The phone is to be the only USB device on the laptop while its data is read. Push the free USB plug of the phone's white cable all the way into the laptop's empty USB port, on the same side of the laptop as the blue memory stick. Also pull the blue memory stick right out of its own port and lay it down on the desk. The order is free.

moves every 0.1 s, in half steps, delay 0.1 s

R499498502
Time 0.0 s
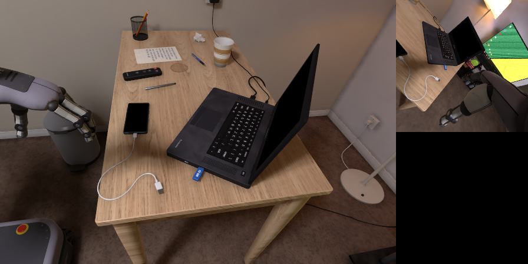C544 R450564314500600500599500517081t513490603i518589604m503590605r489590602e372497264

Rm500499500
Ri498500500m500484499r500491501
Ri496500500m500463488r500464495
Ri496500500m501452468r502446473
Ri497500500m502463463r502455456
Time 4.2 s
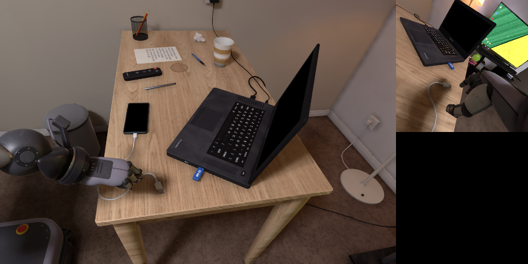C544 R470607321510594532600491496027t513512604i513566605m505537562r491534555e382542269

R616538536557532485500t500503500i500496500m500500501r500500501
R617542538557532485500t501516498i501483497m500500498r500500498
R615544537555532486500t500504500i500497500m500501500r499500500
R606542537552530486500t500498500i500505500
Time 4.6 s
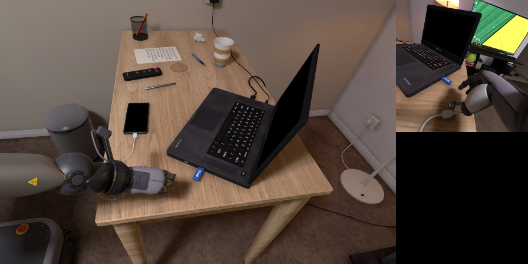C544 R490613327524579556596488476014t513520604i513555604m505537561r492534555e392552278

R592538533547526488500m500500501r500500501
R572528528537520489500i499506501
R551520520526514492500
R530510513515508495500
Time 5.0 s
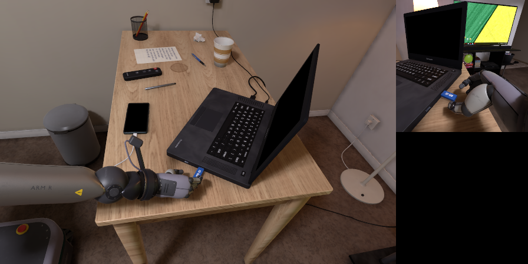C544 R505618332536563569591491460023t513515604i513564605m505537562r492534555e400567287

hold
hold
hold
hold
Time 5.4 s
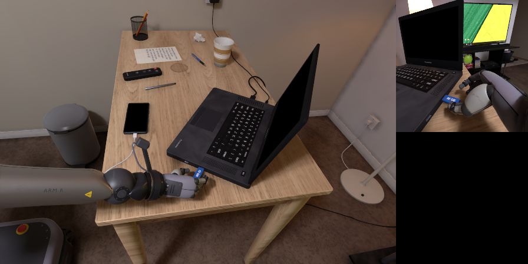C544 R507619334539559571590491458024t513514604i512564606m505537562r492534555e402572290

hold
hold
R496498502
R495496501
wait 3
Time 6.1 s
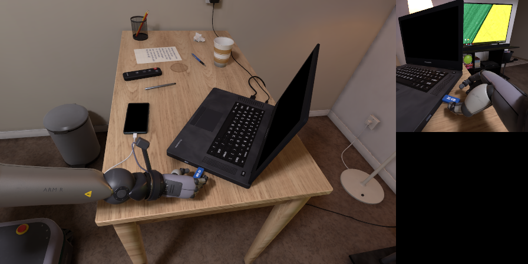C544 R507619334539559571590491458024t513514604i512564606m505537562r492534555e402572290

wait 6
R500502504
R502508508
R505518515
R507524520
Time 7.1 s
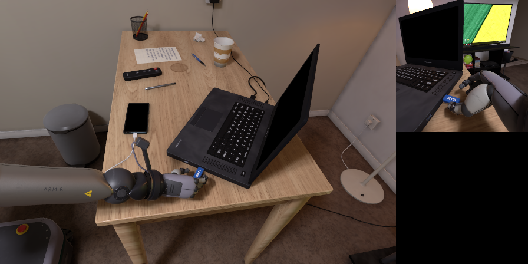C544 R507620334539559571590491458024t513514604i512564606m505537562r492534555e402573290

R508524521
R507522520
R505516515
R503512511
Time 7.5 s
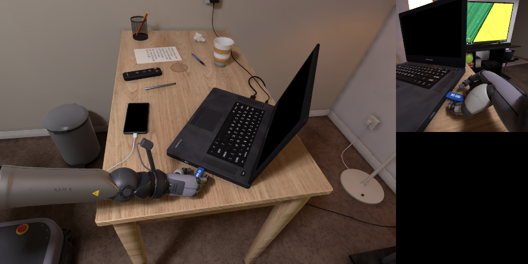C544 R509624337539559571590491458024t513514604i512564606m505537562r492534555e403578292

hold
hold
hold
hold
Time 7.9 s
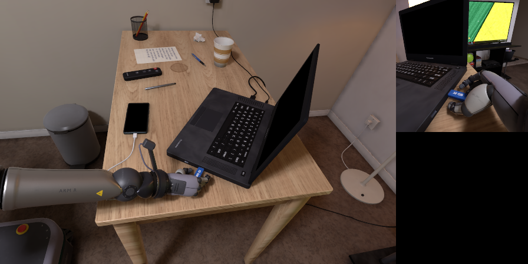C544 R509625338539559571590491458024t513514604i512564606m505537562r492534555e404581293

Rt500505500i500494499
hold
Rt500505500i500494500
Rt500504500i500496500
Rt500503500i500496500
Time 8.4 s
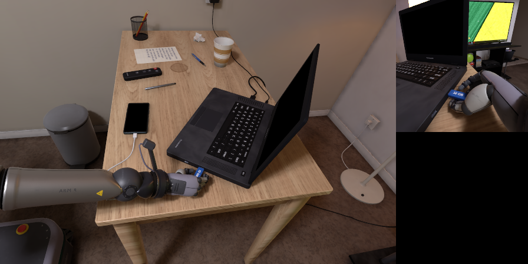C544 R509625338539559571590491458016t513520604i513558605m505537562r492534555e404581293

Rt500503500i500495500
Rt499503500i500495500
Rt499504500i500496500
Rt500504500i501495500
Rt500504500i500499500
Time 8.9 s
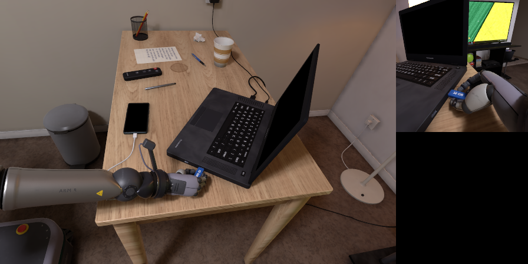C544 R509625338539559571590491458010t512523604i513554605m505537562r492534555e404581293

Rt500504500
Rt501511497i502487496m500500499r500500499
Rt503524490i505474488m500500497r500500498
Rt504533483i507466480
Rm500500497r500500498
Rt504532483i507466480m500500497r500500498
Rr500500498
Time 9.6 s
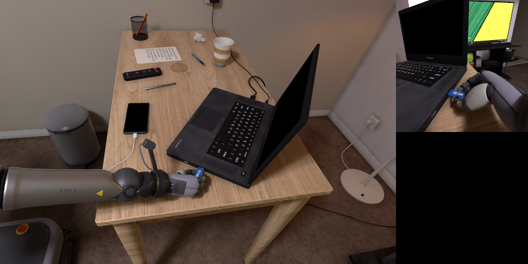C544 R509625338539559571590491458004t513527604i513551605m505537559r492534553e404581293

Rm500500497r500500498
hold
Rm500500498r500500498
Rm500500498r500500498
hold
R500496504m500500498r500501498
R488498486
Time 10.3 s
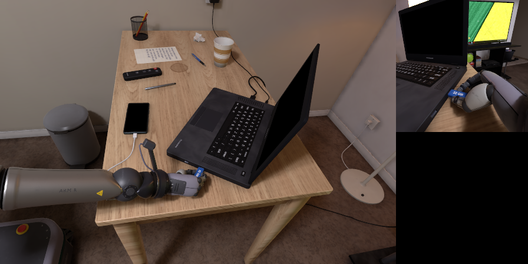C544 R509625338539559571590491458004t513527604i513551605m506537554r492534549e404581293

R468498444e484434495
R449498398e472402484
R434496359500502500500m500501499r500501499e470394464
R436492360e472412456
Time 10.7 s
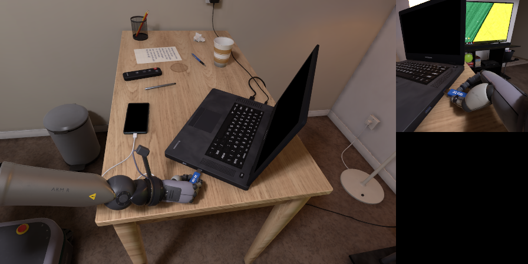C544 R505626331539559571590491458004t514527604i513551605m506537553r492535548e402574293

R457498412
hold
R492500486
R496498495
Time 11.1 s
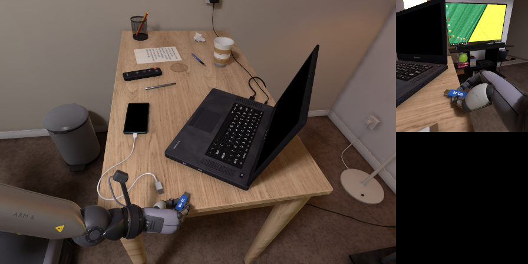C544 R499625316540558571590491457005t513528604i513551605m506538552r492536547e398563287

hold
hold
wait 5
R502498508497500501500
R507496516495500501500
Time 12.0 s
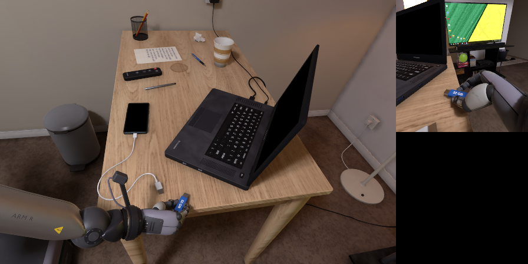C544 R499625316539559571590491457005t513528604i513551605m506538552r492536547e398563287

R512496528491502504500
R516496535487502506500
R520496542486502508500
R521494543484502507500
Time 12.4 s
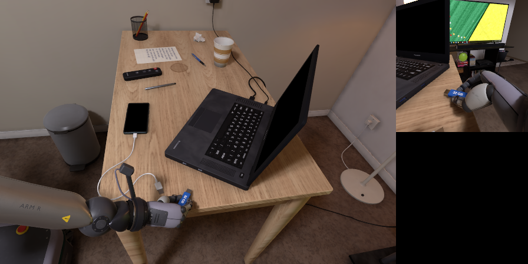C544 R501625320538563568590491457005t513528604i513551605m506538552r492536547e399564288

R521496540485502505500
R517496533488502505500
R511500525
R506500513496500502500
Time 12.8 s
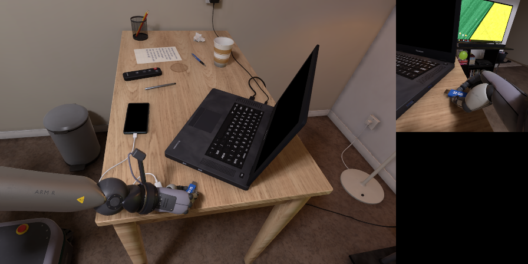C544 R504625326537569562590491457005t513528604i513551605m506538552r492536547e401568289

R501502505497500501500
hold
hold
hold
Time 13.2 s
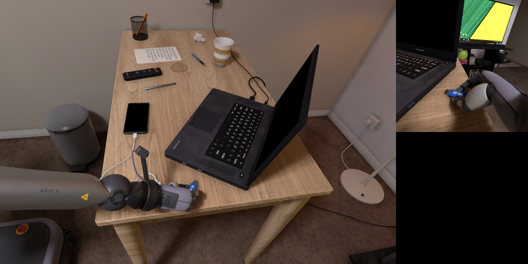C544 R505626327536570561590491457005t513528604i513551605m506538552r492536547e401570289

Rt503530486i506470484
Rt501522491i504477491m500500501
Rt500507499i501496500m500500502r500500501
Rt499480503i499519502m500499506r500499504
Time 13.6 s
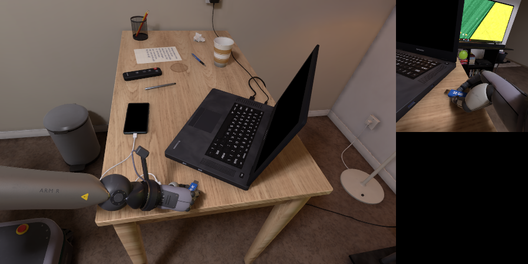C544 R505626327536570561590491457005t513527604i513552606m506538553r492536547e401570289

Rt499469501i499533499r500498506
Rt498465499i499528499m500499507r500498506
Rt499473496i501522496r500499505
Rt499482495m500500504
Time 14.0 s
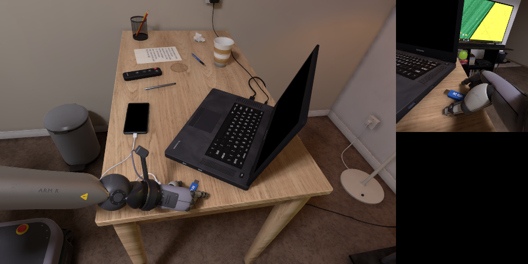C544 R505625327536570561590491457047t514500606i512581606m506537560r492534553e401570289

Rt499487496
Rt498491497
R499496502t499501501i500497501
R499490502t500513500i500491496
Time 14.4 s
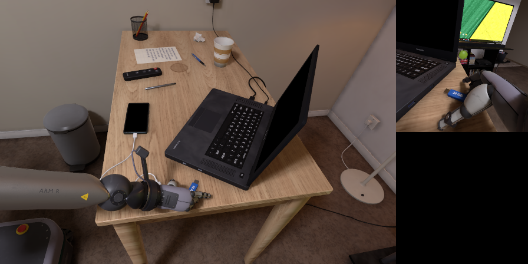C544 R505626327536570561590491457065t513484601i513587605m506537562r492534555e401570289

R497482501t500516499i500488492
R497470501497498501500t500515495i500489488
R495458501494496499500t500515488i500491489
R492452502486492501500t500513489i500490493
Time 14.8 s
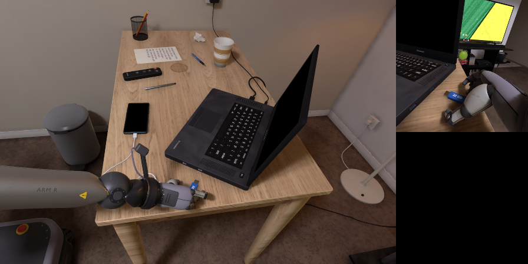C544 R505623327536571561590491457040t513502600i513572596m506537562r492534555e401569288

R486454504475488499500t500512492i501490497
R481464505462480501500t501509497i501492499
R474478505451474501500t500505499
R470490508443470502500i500498500
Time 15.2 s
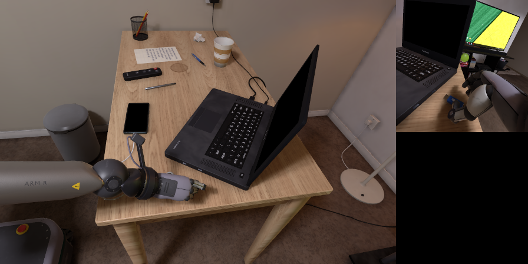C544 R503617327531579553593486466021t514516591i514561592m506537562r492534555e400566285

R467496509441468502500t500501500
R466500510439466501500
R466500510439466501500i500498499
R466502510436466502500i500501500e494492510
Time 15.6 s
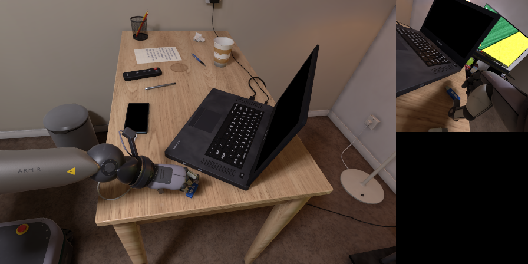C544 R498617327523593529597479489019t514517590i514560592m506537562r492534555e399564285

R466504510436466502500t500501500i500501500
R466506510436466502500
R464508509436466502500
R464510509436466502500
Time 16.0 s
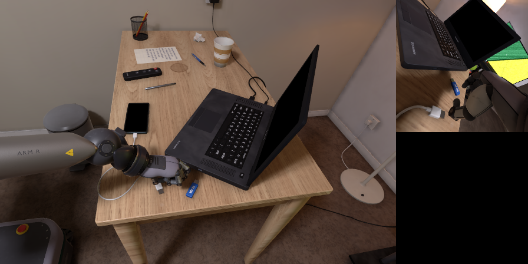C544 R493619328520598499597481514018t514518591i514561591m506537562r492534555e398562287

R464510509437466500500
R467510509442468501500
R470508508446472501500
R475508506458478501500
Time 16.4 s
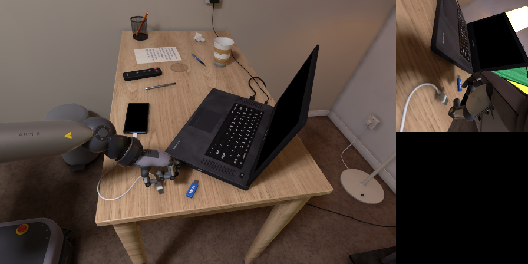C544 R487620328522593470592490537018t514518590i514561591m506537562r492534555e396561292

R481506505469484501500
R487502502481490501500
hold
hold
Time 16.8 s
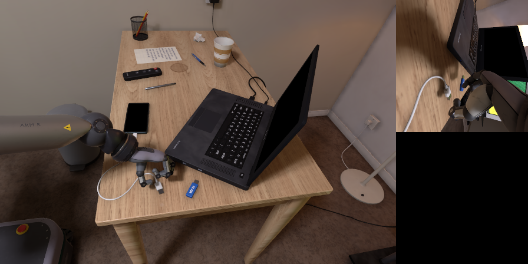C544 R485621328525587457589498546018t514518590i514561591m506537562r492534555e395560295

hold
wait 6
R499506502
R499514502
R499524502500502500500
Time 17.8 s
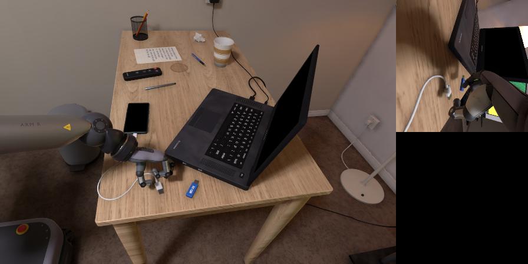C544 R485622328525587457588498547018t514518590i514561591m506537562r492534555e395560295

R499532502
R497534501
R497530501
R498522499
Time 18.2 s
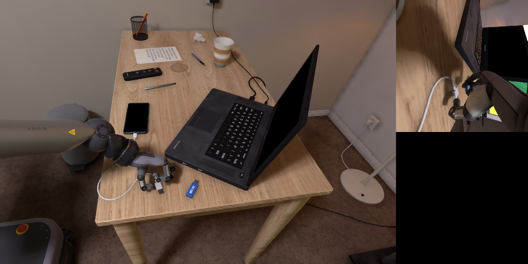C544 R485627328524587456589498546018t514518590i514561591m506537562r492534555e395562297

R499514502
hold
hold
hold
Rt501505500i500495500
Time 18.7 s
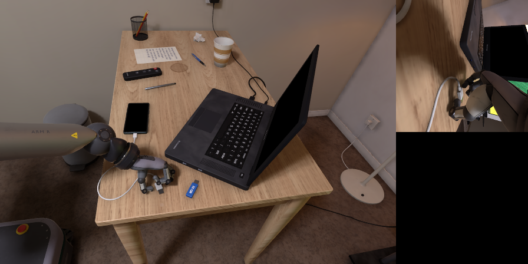C544 R485629328524587456589498546018t513518590i514561591m506537562r492534555e396563298

hold
hold
R498502499i501495500
Ri501495500
Rt501501500
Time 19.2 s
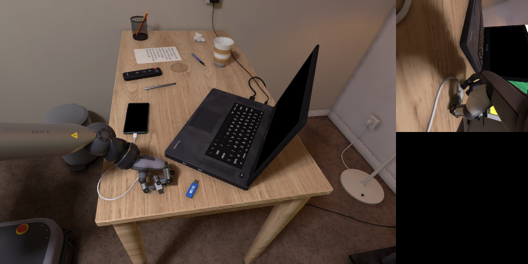C544 R485629328524587456589498546011t514523590i514556591m506537562r492534555e396563298

Rt501502500i501495500
Rt500503500
Rt500504500i500496500
Rt501500500i499500500
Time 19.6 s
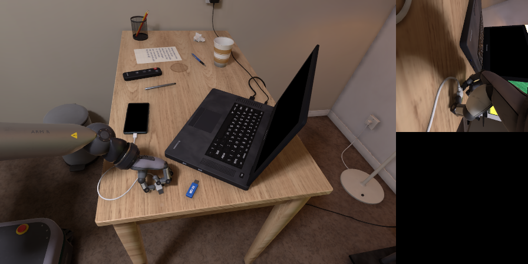C544 R485629328524587457589498546007t514525590i515551591m506537562r492534555e396563298

Rt501502499i500497499m500500499r500500499
Rt501504498i501495498m500500497r500500497
Rt501505498i501495498
Rt501506498i501494498m500500497
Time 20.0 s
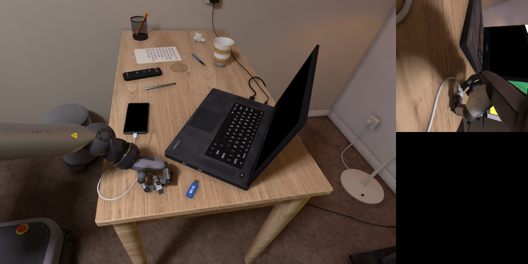C544 R485629328524587457589498546006t514525590i515550591m506537561r492534554e396563298

Rm500500497r500500498
Rr500500498
Rm500500497r500500498
hold
Rm500500497r500500498
R498500499
R498496499
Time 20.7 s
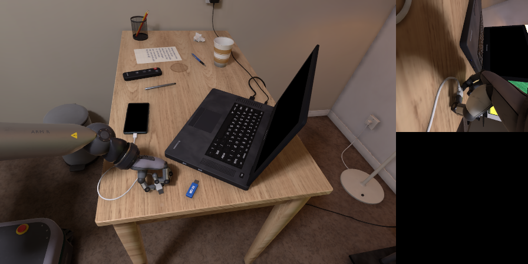C544 R485629328524587457589498546006t514526590i515550591m506537555r492534550e396563298

R497494501500490500500m500501498r500501498e502494485
R496492500500476500500e503488472
R495492501500462500500t501504499i501496498e503484455
R493494500498450499500t500502499i500497499m500500501r500501500e506484443
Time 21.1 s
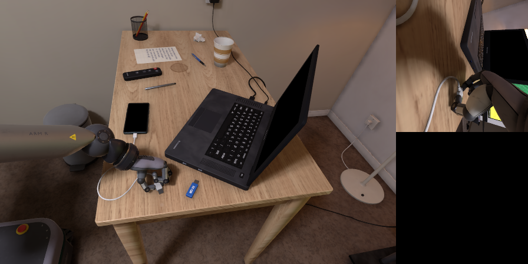C544 R485629328527587458585498552006t514526590i515550591m506538553r492535548e396562296

R492496502500442500500r500501501
R492498502500438500500m500499502
R492498502500438500500m500499502r500500502
R492498502501438498500
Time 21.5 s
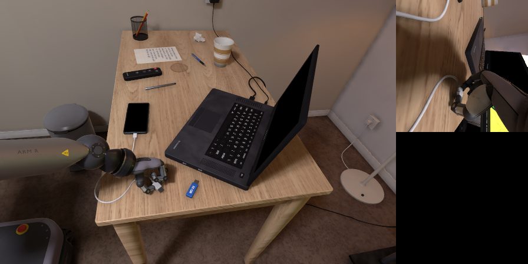C544 R484628329538587468565499576006t514525590i515550592m506537554r492536548e397560286

R494498503501438498500
R495496501501436498500
R496496500500436500500
R497496498501436498500
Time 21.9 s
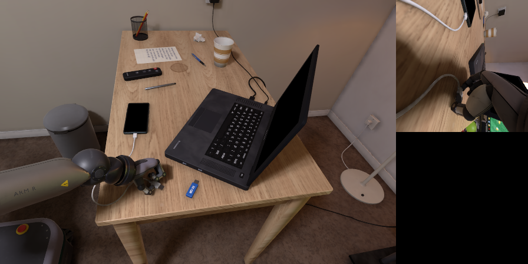C544 R483628330547587483536499593006t514525590i515550592m506537555r492535550e401567271

R496496495501436498500t500503499i501496498
R495496497499436497500r500500499
R496496500499436497500t500504498i501495497m500501499
R495498501501436498500t500505498m500501498r500501498
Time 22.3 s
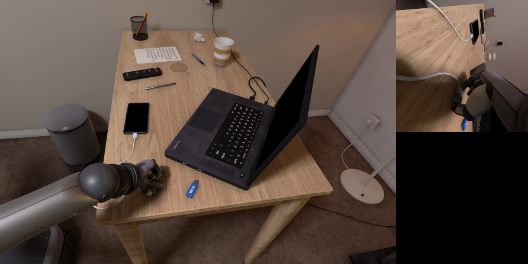C544 R483628330550587500503499600006t514525590i515550592m506537555r492535549e403580263

R496500502501440498500t500506498i501494497
R496502502501448498500
R496504502500460500500t500505498m500500499
R496506502t500503499i500497498
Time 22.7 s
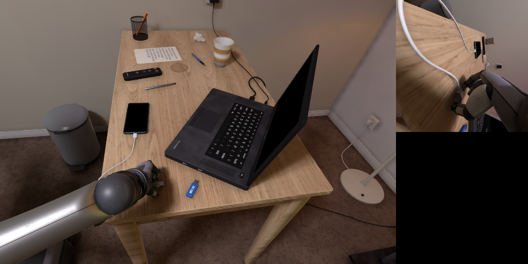C544 R482628331548587516472498596006t514526590i515550591m506538554r492536548e405587267

Rt500502499i500497499m500500501
Rr500499501
Rm500499502
Rt501503499i501496498
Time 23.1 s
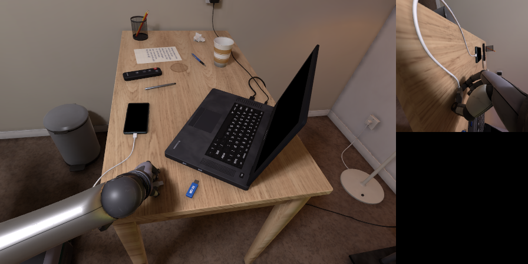C544 R482629331546587519464498593006t514526590i515550591m506537554r492535548e406589270

Rt501504499i501495498
Rm500501499r500501499
Rt501505498i501494497
Rt501506498m500501498
Rt501507498i501493497e499512497
hold
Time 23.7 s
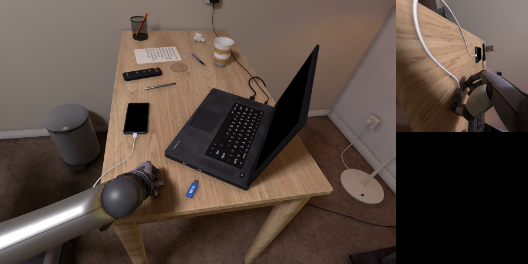C544 R482629331546587519464498593006t514525590i515550591m506538554r492536548e406589271

Rt501504498i501496498e501518498
Rt500501500i500499500m500500501
Rt500499500i500501500
Rt500497500i500503500
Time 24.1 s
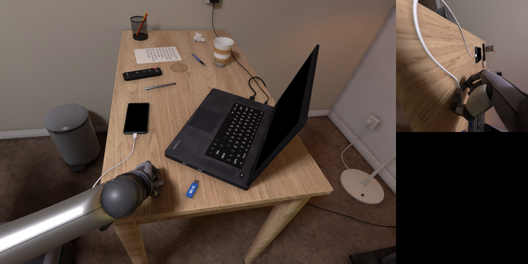C544 R482629331546587519464498593006t514525590i515550591m506538553r492536548e406591270

Rt500495501i500504500
Rt500493501i499508500m500500501r500499501
Rt500492500i499510500m500499504r500499504
R499502502t500492500i498510500m500500505
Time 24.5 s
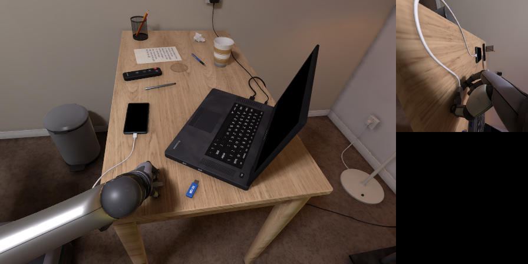C544 R482629331546587519464498593012t513522590i515554591m506538554r492536548e406592270

Ri498507500m500500505r500499505
Rt501498501i499504501m500499505r500499505
Rt500501500i500498500
Rt501504500i501494499m500499501r500500501
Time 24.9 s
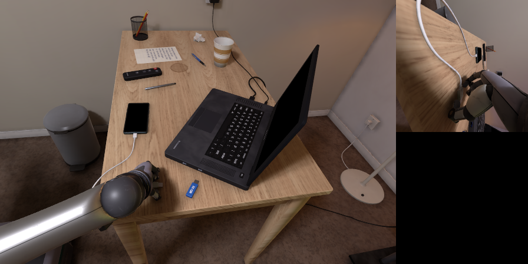C544 R482629331546587519464498593022t513516590i513563591m506537560r492534553e406592270

Rt501507499i501491498m500500497r500500497
Rm500500497r500500497
Rt501505499m500500497
Rt501503500i500499500m500500497r500500498
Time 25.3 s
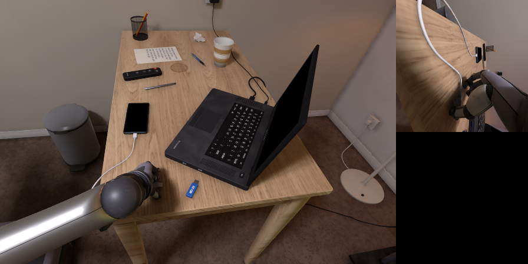C544 R482629331546587519464498593013t513521589i515556590m506536559r492534553e406592270

R499496502t501501501i500501501r500500498
R499488502t501499501i500502501m500500497r500500498
R499478502t500498501i499503501m500501498r500501498
R497462501500504500500t500495501i499505501m500500505r500500505
